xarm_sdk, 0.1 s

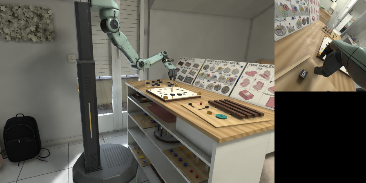R 688 50 84, 5 -8 -100, -1 -100 8, 21, tips 20 28 148, 20 84 150, 8 52 89, -13 48 79. Base. Camera -206 -1314 371, 35 90 -25, 93 -36 0
arm.set_servo_cartesian([687.6, 50.1, 84.5, 175.7, -2.8, -0.4])
arm.set_gripper_position(155)
arm.move_thumb(19.5, 28.0, 148.4)
arm.move_index(20.2, 84.2, 149.9)
arm.move_middle(8.0, 52.1, 89.4)
arm.move_ring(-13.4, 48.4, 79.4)
base.move(0.0, 0.0, 0.0)

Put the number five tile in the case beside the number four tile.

arm.set_servo_cartesian([705.5, 76.9, 77.7, 177.9, -2.1, -4.1])
arm.set_gripper_position(157)
arm.move_thumb(19.7, 28.1, 148.3)
arm.move_index(20.1, 84.3, 149.8)
arm.move_middle(7.9, 52.0, 89.5)
arm.move_ring(-13.4, 48.4, 80.2)
base.move(0.1, 0.0, 0.0)
